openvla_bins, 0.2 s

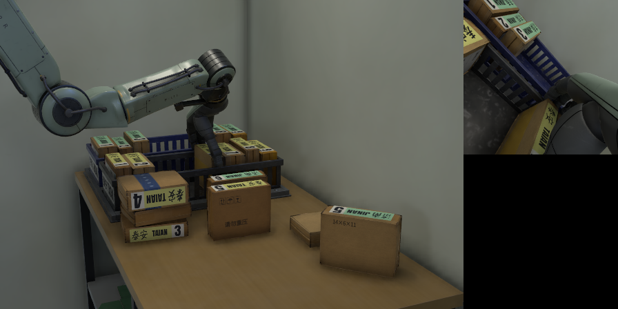R -59 -2 1550, 18 92 35, -38 -27 89, 115, tips 21 -20 143, 28 135 143, 6 134 147, -16 130 144. Base. Camera 521, -1 -96 -27

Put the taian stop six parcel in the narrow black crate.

128 129 128 128 128 128 255 128 126 128 128 131 127 128 132 127 128 127 128 128 128 128
